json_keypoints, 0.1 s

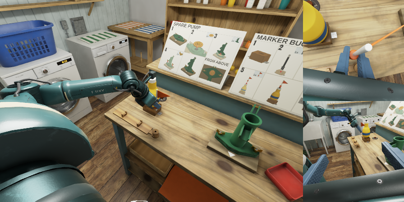R 287 -269 315, 26 96 -7, 96 -24 16, 110. L 513 322 161, 54 -22 -81, -37 -93 0, 16. Base. Head 36 40. Camera 98 50 600, 62 45 -64, 59 -81 0
{"right": {"points": [256.2, -384.9, 323.6, 224.8, -253.4, 304.7, 349.2, -285.0, 325.2]}, "left": {"points": [447.9, 347.8, 258.2, 506.3, 304.8, 160.8, 519.8, 338.7, 160.8]}, "base": [0.0, 0.0, 0.000], "head": [0.628, 0.698]}

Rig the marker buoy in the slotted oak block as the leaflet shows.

{"right": {"points": [256.1, -384.9, 323.6, 224.7, -253.4, 304.7, 349.1, -285.0, 325.3]}, "left": {"points": [477.4, 371.2, 297.6, 535.0, 330.2, 200.2, 544.1, 348.0, 200.2]}}
